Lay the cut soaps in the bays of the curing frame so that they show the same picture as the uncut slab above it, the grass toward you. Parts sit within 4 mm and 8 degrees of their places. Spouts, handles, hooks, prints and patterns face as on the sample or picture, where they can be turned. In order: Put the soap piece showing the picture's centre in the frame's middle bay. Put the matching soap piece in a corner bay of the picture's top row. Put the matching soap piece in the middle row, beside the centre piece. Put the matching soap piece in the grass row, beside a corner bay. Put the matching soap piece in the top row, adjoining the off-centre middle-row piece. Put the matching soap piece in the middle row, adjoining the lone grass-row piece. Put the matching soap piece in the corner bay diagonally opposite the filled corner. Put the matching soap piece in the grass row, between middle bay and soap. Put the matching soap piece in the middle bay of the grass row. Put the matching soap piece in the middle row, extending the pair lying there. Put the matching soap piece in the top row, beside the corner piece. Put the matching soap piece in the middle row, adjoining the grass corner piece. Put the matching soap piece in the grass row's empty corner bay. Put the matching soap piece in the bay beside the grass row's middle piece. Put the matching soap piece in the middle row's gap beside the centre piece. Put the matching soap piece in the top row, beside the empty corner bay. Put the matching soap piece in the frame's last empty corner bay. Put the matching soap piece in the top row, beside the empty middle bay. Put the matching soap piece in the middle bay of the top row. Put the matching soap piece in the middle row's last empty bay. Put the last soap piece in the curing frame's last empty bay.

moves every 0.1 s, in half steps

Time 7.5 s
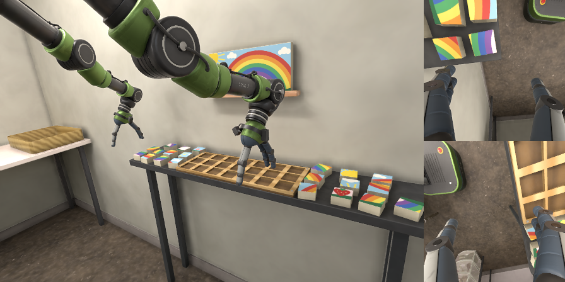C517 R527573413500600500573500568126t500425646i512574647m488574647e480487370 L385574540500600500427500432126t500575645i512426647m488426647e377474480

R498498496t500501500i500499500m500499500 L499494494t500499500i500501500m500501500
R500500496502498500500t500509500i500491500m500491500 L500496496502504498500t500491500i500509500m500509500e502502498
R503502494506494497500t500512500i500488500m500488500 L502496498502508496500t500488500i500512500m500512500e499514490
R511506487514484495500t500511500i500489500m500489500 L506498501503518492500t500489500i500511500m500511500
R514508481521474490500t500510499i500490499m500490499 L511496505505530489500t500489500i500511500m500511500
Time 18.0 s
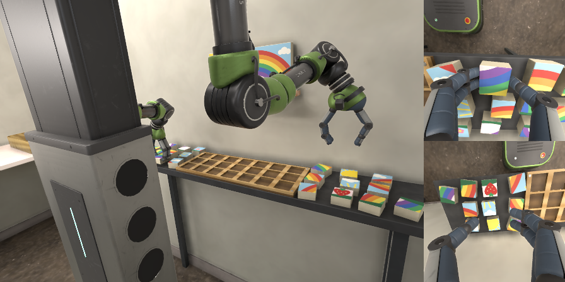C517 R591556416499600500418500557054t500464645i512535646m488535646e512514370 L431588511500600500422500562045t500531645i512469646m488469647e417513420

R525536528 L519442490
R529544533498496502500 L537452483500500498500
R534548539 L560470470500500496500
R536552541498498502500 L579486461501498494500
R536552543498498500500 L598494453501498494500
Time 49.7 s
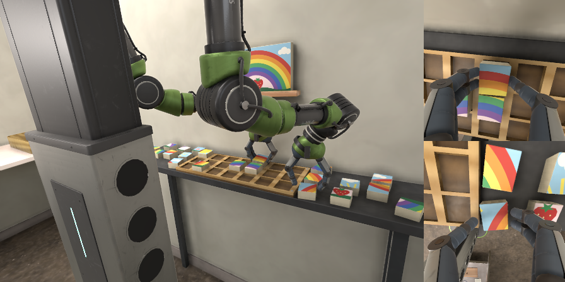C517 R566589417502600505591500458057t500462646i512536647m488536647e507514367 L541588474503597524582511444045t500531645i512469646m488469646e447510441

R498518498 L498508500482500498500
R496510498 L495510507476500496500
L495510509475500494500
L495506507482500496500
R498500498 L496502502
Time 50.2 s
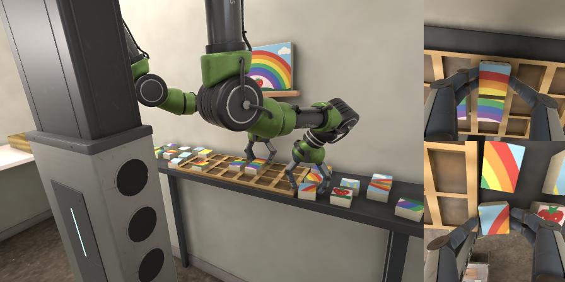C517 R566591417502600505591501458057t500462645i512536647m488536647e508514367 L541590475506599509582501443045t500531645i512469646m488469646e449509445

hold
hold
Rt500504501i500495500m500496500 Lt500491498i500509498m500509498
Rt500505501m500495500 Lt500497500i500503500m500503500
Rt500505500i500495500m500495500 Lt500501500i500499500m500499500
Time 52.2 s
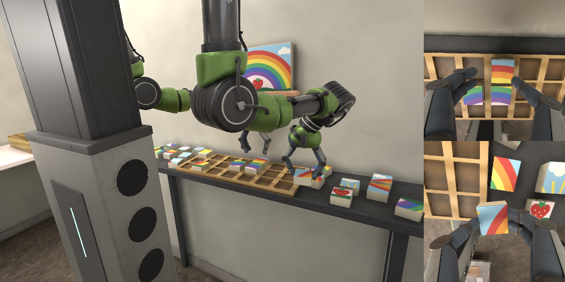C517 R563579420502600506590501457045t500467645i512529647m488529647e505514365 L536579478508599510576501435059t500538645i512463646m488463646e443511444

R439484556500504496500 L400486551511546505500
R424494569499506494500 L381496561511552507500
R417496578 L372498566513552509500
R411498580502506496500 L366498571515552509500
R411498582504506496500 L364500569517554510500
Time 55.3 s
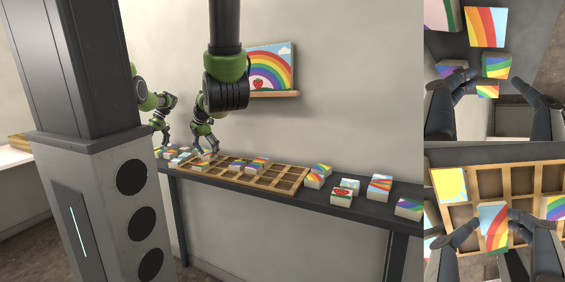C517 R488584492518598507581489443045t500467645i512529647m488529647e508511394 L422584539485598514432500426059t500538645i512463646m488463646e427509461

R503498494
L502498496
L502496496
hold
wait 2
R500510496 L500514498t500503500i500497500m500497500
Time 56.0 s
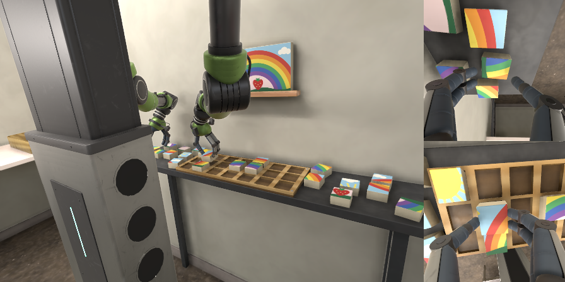C517 R489584492518598507581489443045t500467645i512529647m488529647e508511394 L423584539485598514432500426059t500538645i512463646m488463646e427509461

R500522496 L500530498500498500500
R495524494 L500538498m500498500
R492516497 L500534498
R496510496501502508500 L500526498
R502508498497502516500 L500518498
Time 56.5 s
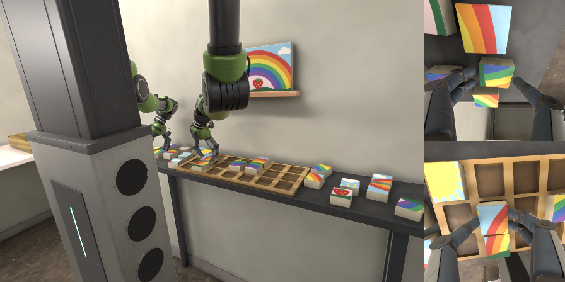C517 R488588492518598507581489443045t500467645i512529647m488529647e508511395 L423591539485598514433500426064t500541645i512460646m488460646e427508464

R510510499496502524500
R512510499496500524500
R510508499498500518500
hold
hold
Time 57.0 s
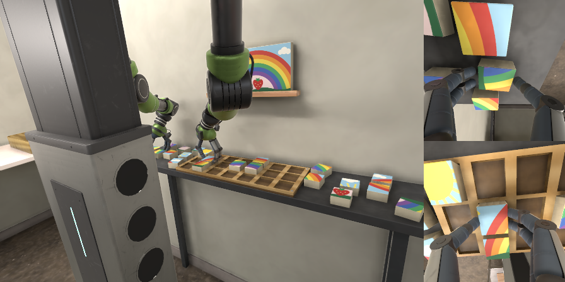C517 R489589492503600505582500442045t500467645i512529647m488529647e510510396 L423593539485598514433500426064t500541645i512460646m488460646e427508464

hold
Rt500509498i500491498m500491498 Lt500496500i500504500m500504500
Rt500503500i500497500m500497500 Lt500495500i500505500m500505500
Rt500499500i500501500m500501500
Rt500498500i500502500m500502500 Lt500495500i500505500m500505500
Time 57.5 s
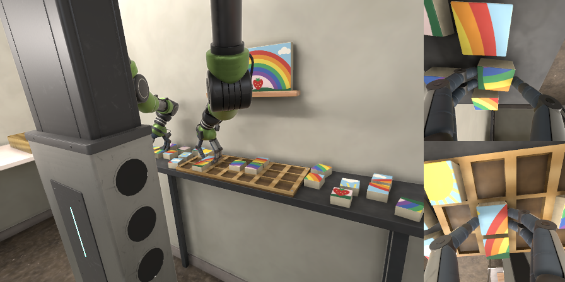C517 R489589492503600505582500442048t500466645i512530647m488530647e510510396 L422593539485598514433500426056t500537645i512464646m488464646e427508464

Rt500497500i500504500m500504500 Lt500495500i500505500m500505500
Lt500500501m500501500
Lt500498500i500502500m500502500
Rt500501500i500503500m500503500 Lt500492499i500505499m500506499
Rt500501500i500502500m500502500 Lt500486497i500508498m500509498
Lt500486497i500509498m500510498
R500496498 L500496498t500486497i500510498m500511498
R500486498 L500482498i500511498
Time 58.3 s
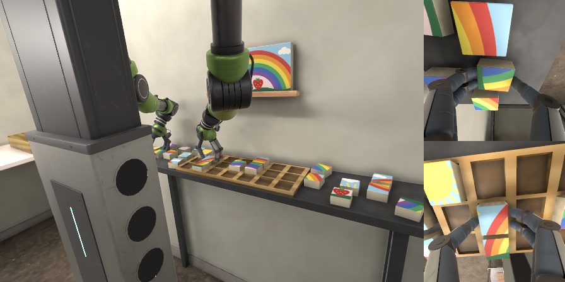C517 R489590492503600505582500442054t500464645i512535647m488535647e510510396 L422593539485598514433500426051t500534645i512466646m488466646e427508464

R500472498 L502464498
R503456494500496500500 L504444496506502499500
R511446489502492500500 L507430489510506499500
R528448475502480500500 L518432478514518499500
R546458460500466498500 L537444462512532499500
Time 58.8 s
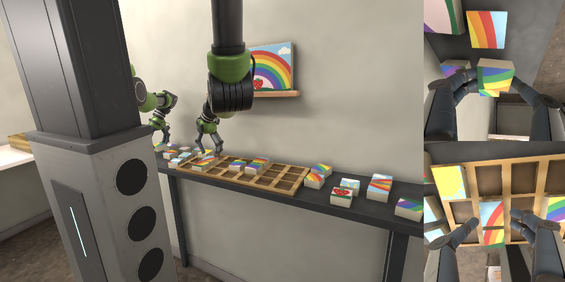C517 R491581491503600506584500446054t500464645i512535647m488535647e510511393 L424582538486597519430504429051t500534645i512466646m488466646e426511457

R571474439500448496500 L561464442504550502500
R591486423502434496500 L582480426496562504500
R608496408503426494500 L600492412489572507500
R615500401507424491500 L611498401485576509500
R619500399511422487500 L619500397485580509500
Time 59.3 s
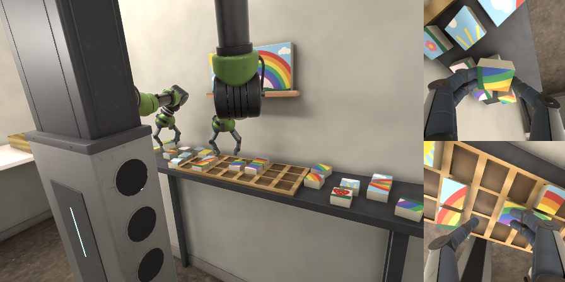C517 R510578475504599510599497490054t500464645i512535647m488535647e514513382 L442577523493597521406500467051t500534645i512466646m488466646e425514439

R621500396512422483500 L619500395485580507500
R621500394516424476500 L619498395484580505500
R619502395515424470500 L619498395484580505500
R619502395515426464500 L621500394486582505500
R619502397512426459500 L621500394488582505500
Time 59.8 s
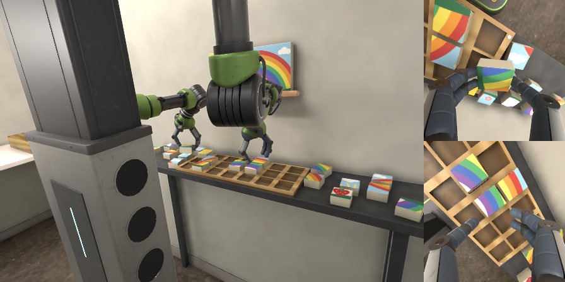C517 R537578453510596526587479544054t500464645i512535647m488535647e511514367 L468577500497599514404493527051t500534645i512466646m488466646e421514432

R619500397502428456500 L621500394490582503500
R619500397492428457500 L621500394492580501500
R621500398480430462500 L621500394494580499500
R623500398471430467500 L621500394496580498500
R623498400462430477500 L621498394496582498500
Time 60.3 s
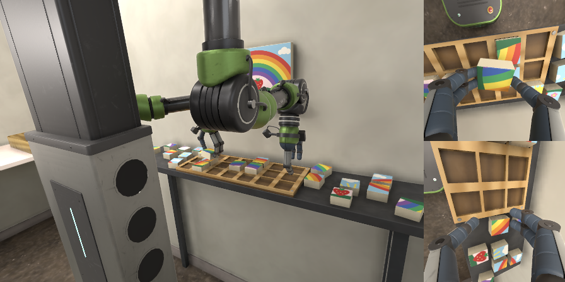C517 R563578431521593530543463582054t500464645i512535647m488535647e506513361 L494577477501600509437493578051t500534645i512466646m488466646e423514433

R623498400457428486500 L621498394498582498500
R626498402455426494500 L623498394500582496500
R625500400458424500500 L623500394500580496500
R625498400462424505500 L623500394500580496500
R625498400469424507500 L621498394502582496500
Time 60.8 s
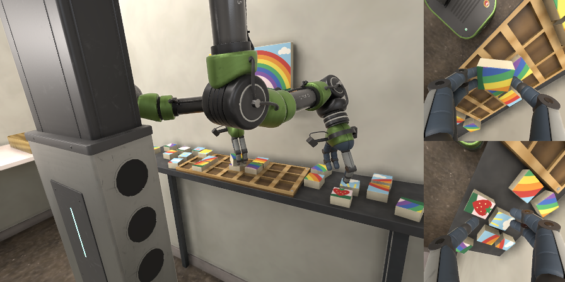C517 R590578409512599512490489599054t500464645i512535647m488535647e512514369 L521577454506600507493494600051t500534645i512466646m488466646e433513432

R623498400475424508500 L621498394503582494500
R618498403481426508500 L617498399503580494500
R605500414485434507500 L608502408503570494500
R588504430490446505500 L593506421503560494500
R564514450494464503500 L569518439502542496500
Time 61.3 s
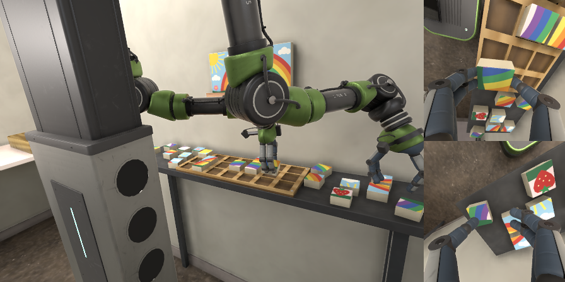C517 R613579390500600502443499582054t500464645i512535647m488535647e522513373 L545578433512599505548490587051t500534645i512466646m488466646e446511428

R541524468496480500500 L548528459502526496500
R521530484 L526534478500512498500
R507528493 L511532491
R500518498 L500522498
hold
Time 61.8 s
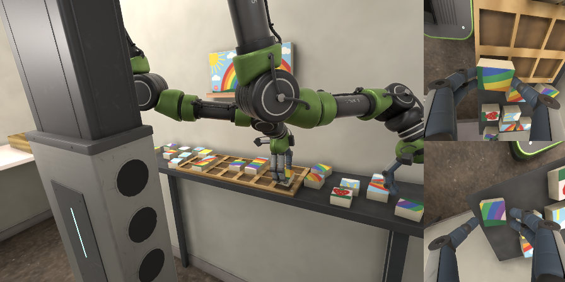C517 R619585385499600500436500577054t500464645i512535647m488535647e526513374 L552585428514599504558489581051t500534645i512466646m488466646e452509426

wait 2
R498498500
hold
R496498502
R494498503
hold
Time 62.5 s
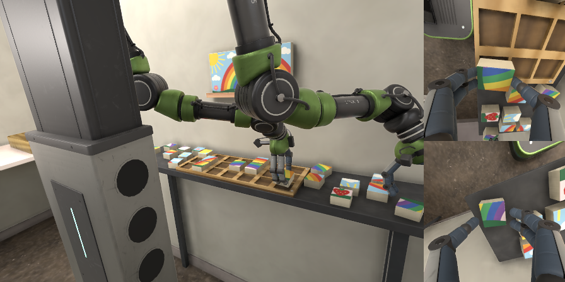C517 R619585386500600500436500577054t500464645i512535647m488535647e526513374 L552585428514599504557489581051t500534645i512466646m488466646e452509426

L496498500
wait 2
L498498500
R500498500500498500500t500498500i500502500m500502500 L498504500
R504504500500494500500 L498514502
R504510500500492500500 L498520500
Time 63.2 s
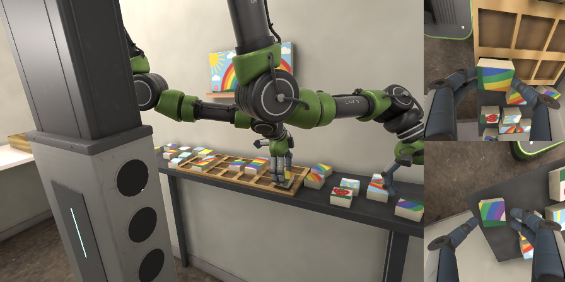C517 R619585386500600500434500575056t500463645i512536647m488536647e526513374 L552587428514599504557489581051t500534645i512466646m488466646e452509426

R502518500 L499518494
R498524500 L499512492496500498500
R498528500 L497508494488500497500
R496528498 L494510503480500496500
R498522500 L495510511475500494500
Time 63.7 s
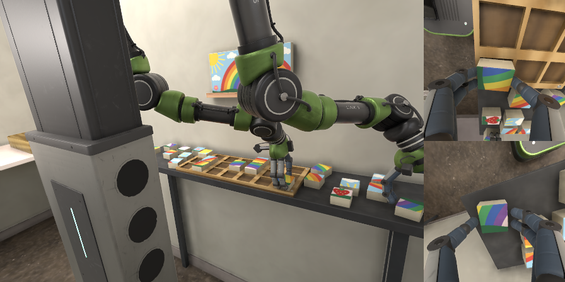C517 R619591386499600500433500574057t500462645i512536647m488536647e528513374 L552590428515599496557494582051t500534645i512466646m488466646e452509427

R498514500 L495510511477500494500
hold
L496502502494500499500
hold
hold
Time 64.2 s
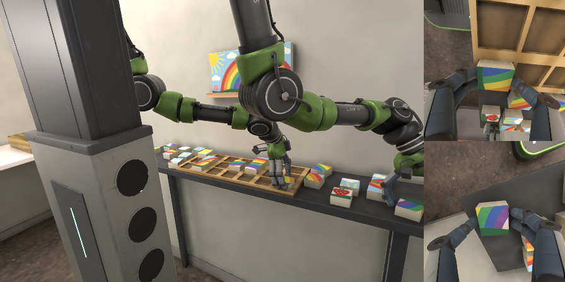C517 R620593386500600500433500574057t500462645i512536647m488536647e528513374 L552591428517598488557500582051t500534645i512467646m488466646e450509429

hold
Rt500505500i500495500m500495500 Lt500493499i500506499m500506499
Lt500499500i500501500m500501500
Rt500505500i500495500m500495500 Lt500501500i500499500m500499500
Rt500505500i500495500m500495500 Lt500502500i500497500m500497500
Rt500500501i500495500m500495500 Lt500502500i500497500m500497500
Rt500502500i500498500m500498500 Lt500502500
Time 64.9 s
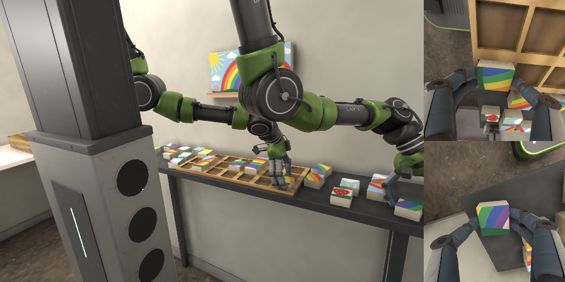C517 R620593386500600500433500574048t500466646i512531647m488531647e528513374 L552591429517598488557500582056t500537645i512465646m488464646e450509429

Rt500507499i500495499m500495499 Li500497500
Rt500514496i500492498m500492498
R498490498t500515496i500491497m500491497 L498494498i500496501
R498476500t500515496i500489497m500489497 L498480498
R496454500t500513497 L498462500
R494436503500502500500 L494444505500498500500i500499500
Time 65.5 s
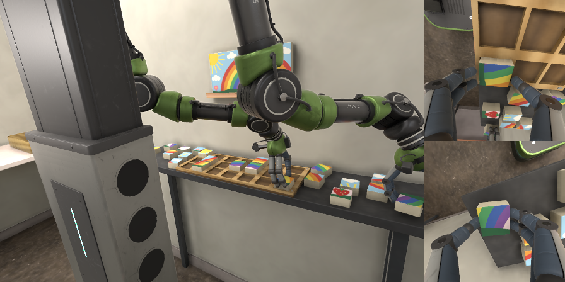C517 R620588386500600500433500574045t500469645i512531646m488531646e527513374 L552587429517598488557500582059t500538645i512461647m488463646e449510429

R485428507502510498500 L483440516500492500500i500501500m500499500
R469434517502524496500 L469446531500486502500
R447452531503540492500 L453460553500478504500t500501500
R422472547507558489500 L435476574499468506500
R399488561511572487500 L418490592499462506500
